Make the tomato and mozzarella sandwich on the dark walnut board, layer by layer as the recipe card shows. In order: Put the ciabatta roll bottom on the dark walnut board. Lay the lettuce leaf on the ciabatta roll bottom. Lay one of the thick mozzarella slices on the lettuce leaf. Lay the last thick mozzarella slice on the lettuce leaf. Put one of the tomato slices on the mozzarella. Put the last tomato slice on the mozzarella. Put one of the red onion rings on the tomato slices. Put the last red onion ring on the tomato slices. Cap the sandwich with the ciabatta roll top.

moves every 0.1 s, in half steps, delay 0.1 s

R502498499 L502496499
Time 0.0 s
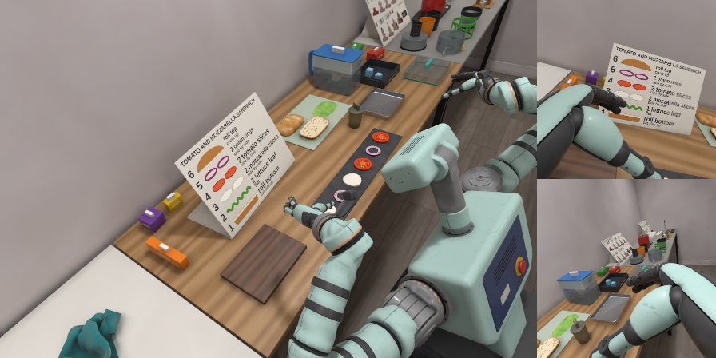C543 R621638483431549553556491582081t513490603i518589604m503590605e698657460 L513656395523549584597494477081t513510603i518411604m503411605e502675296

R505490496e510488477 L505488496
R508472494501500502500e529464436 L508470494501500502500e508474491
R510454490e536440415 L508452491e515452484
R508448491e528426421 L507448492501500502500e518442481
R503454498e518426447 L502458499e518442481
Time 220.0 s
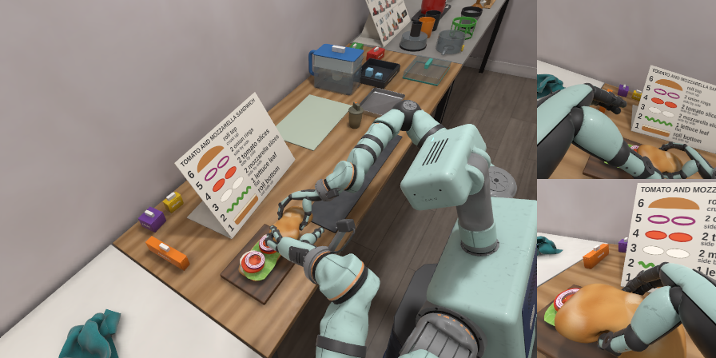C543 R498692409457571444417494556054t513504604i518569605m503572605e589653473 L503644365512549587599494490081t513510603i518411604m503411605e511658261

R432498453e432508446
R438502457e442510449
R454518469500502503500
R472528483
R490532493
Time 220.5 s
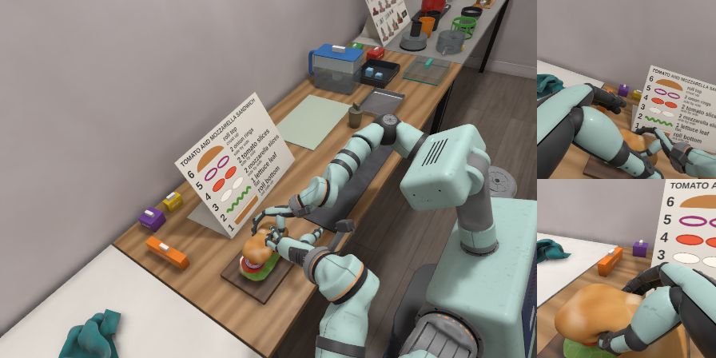C543 R480694398457571444417494556054t513504604i518569605m503572605e573656460 L503644365512549587599494490081t513510603i518411604m503411605e511658261

R499530498
R503524500
R503516500
R504508499
hold
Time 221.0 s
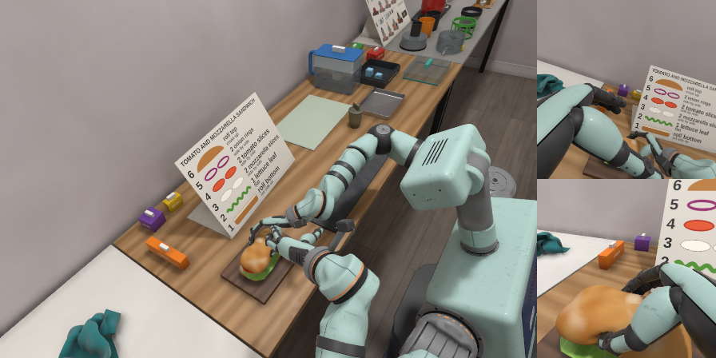C543 R478703397456570444418493556054t513504604i518569605m503572605e570663459 L503644365512549587599494490081t513510603i518411604m503411605e511658261

hold
hold
R501498502t500500501i500501500m500501500
R500498500t500490499i500513499m500512499
Rt500481496i500524496m500521497
Rt500480495i500525494m500521496
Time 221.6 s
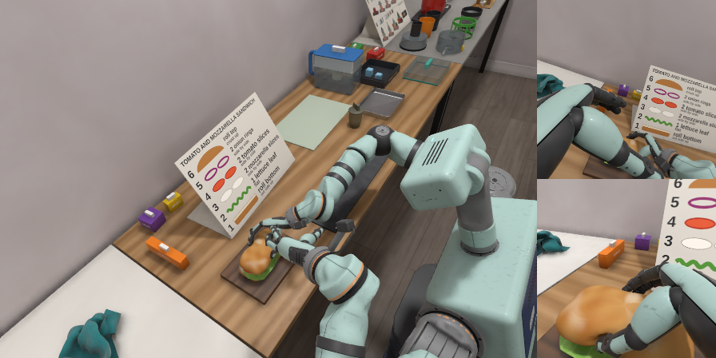C543 R478703397456570444418493556066t513499604i518577605m503578605e570663459 L503644365512549587599494490081t513510603i518411604m503411605e511658261

Rt500485495m500516496
hold
hold
hold
hold
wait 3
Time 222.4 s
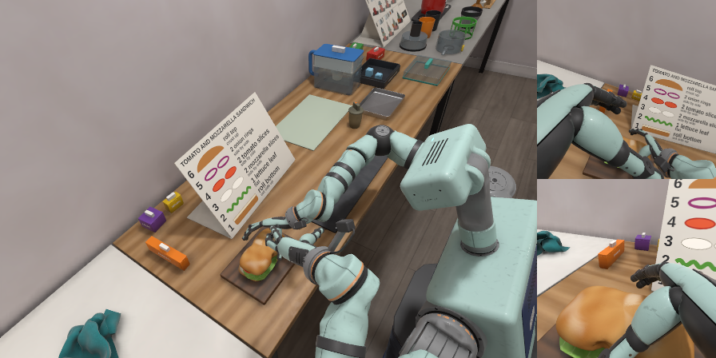C543 R478703397456570444418493556081t513481598i518598599m503598600e570663459 L503644365512549587599494490081t513510603i518411604m503411605e511658261

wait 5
R504494502
R506480505
R510462510
R515448516e516460508
R521442522
R532440536
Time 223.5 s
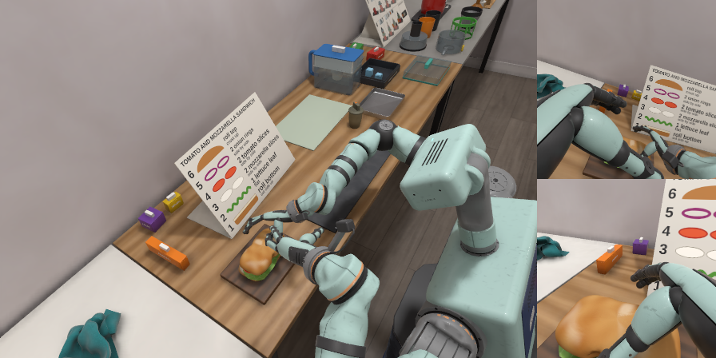C543 R480697399456570444418493556081t513481598i518598599m503598600e573658460 L503644365512549587599494489081t513510603i518411604m503411605e511658261

R543440550
R550440560
R555438566
R552442563e570464533
R549448556502498499500
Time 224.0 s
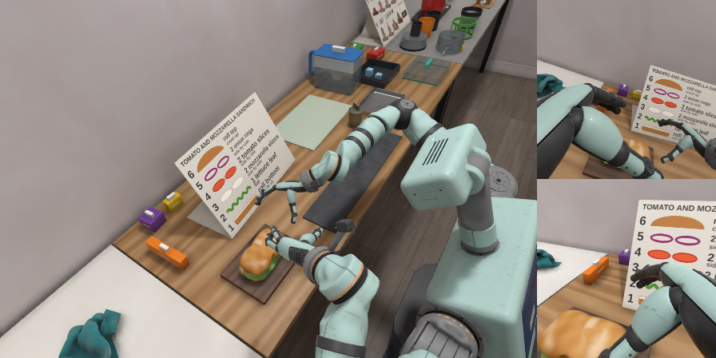C543 R491681413456570444418493557081t513481598i518598599m503598600e588648470 L503644365512549587599494489081t513510603i518411604m503411605e511658261

R538460544
R526470531
R514484515
hold
R503498500
